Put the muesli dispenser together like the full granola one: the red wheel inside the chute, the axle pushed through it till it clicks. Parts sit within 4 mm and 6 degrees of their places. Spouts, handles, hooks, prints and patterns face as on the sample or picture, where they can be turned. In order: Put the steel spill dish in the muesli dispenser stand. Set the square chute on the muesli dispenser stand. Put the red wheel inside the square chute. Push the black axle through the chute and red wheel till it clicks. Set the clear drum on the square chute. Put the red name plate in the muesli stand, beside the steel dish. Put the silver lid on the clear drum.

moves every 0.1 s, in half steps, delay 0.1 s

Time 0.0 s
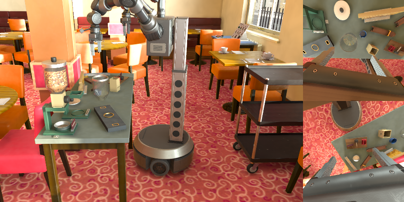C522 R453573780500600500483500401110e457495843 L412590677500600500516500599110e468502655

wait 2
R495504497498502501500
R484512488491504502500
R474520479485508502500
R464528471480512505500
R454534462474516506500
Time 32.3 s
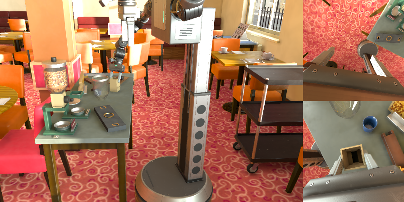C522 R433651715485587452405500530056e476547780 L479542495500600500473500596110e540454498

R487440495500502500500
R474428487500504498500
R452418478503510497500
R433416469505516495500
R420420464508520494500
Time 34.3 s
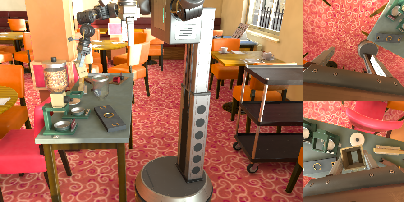C522 R388604650470595492456493589056e418528717 L479542495500600500473500596110e540454499

R501498387507534506500e492442331
R502496383506534508500e509444323
R506502382506534508500e528460319
R504502384504532507500e544478332
R505516396502524507500e550512356
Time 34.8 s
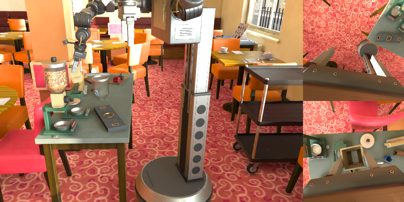C522 R388604621465593507484487598056e418514674 L479542495500600500473500596110e540454498

R507526415503516505500e551534387
R505536446e539538427
R502540474500502502500e523532465
R499528496
R502514500
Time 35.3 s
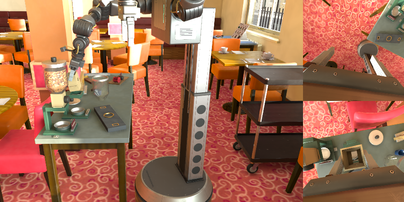C522 R389611605463592512495485599056e429520649 L479542494500600500473500596110e540454499

hold
hold
hold
R500500500
hold
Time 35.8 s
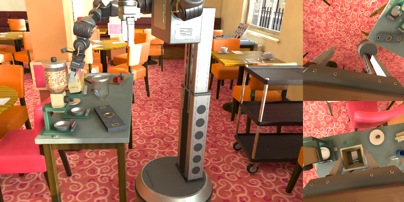C522 R389612605463592512494485599056e429521649 L479543495500600500473500596110e540454498

R500508502
R501514502
R501516502
R500514500
R499510498
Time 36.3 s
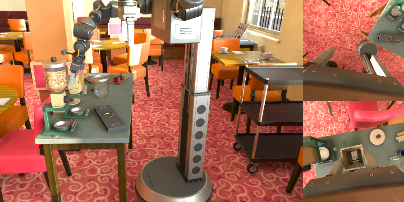C522 R389615605463592512494485599056e429523648 L479542495500600500473500596110e540454498

R499506498
R497502497
R497502497498500501500
R499502498495500505500
R500502500492500508500
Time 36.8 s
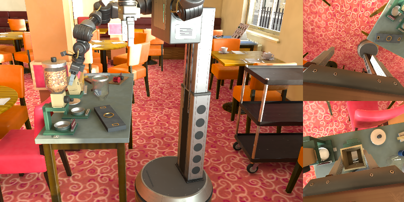C522 R388616605463592511494486599056e430524648 L479542495500600500473500596110e540454498

R501506502489500512500
R501508504487500511500
R503512505485500513500
R503512505485500513500
R505518505487500511500
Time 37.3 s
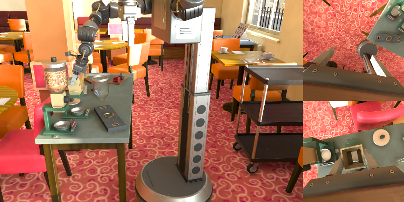C522 R390618606455589503495494600056e426525655 L479542495500600500473500596110e540454498

R505518505489500510500
R505520503
R503516503
R502510500
hold
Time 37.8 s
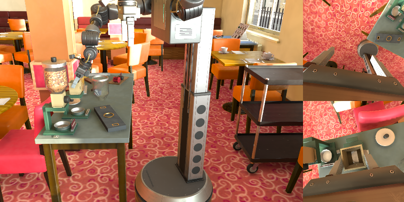C522 R391623607450587498495500600056e424528659 L479542495500600500473500596110e540454498

hold
hold
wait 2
R500502502500500500518
hold
hold
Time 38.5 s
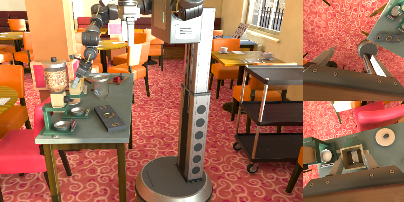C522 R391623607450587498496500600061e424528659 L479542495500600500473500596110e540454498

hold
hold
hold
R508472500
R514446501
R519434507
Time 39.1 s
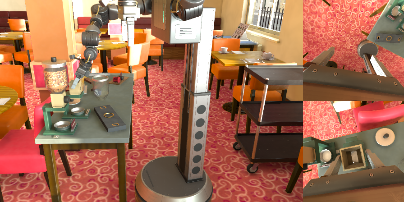C522 R391622607450587498496500600074e424527660 L479542495500600500473500596110e540454498

R521442522
R526458552498500500500
R529478583499502498500e475470568
R531494607495504497500
R532504613495506497460
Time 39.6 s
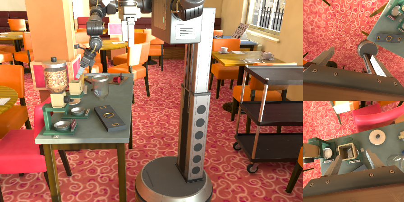C522 R397609616450587497496501600074e419518669 L479543494500600500473500596110e540454498

R533510617493508496460
R531514615493508496460
R529516614493508496460
R530518612493506494466
R530518612491506494500e510510626
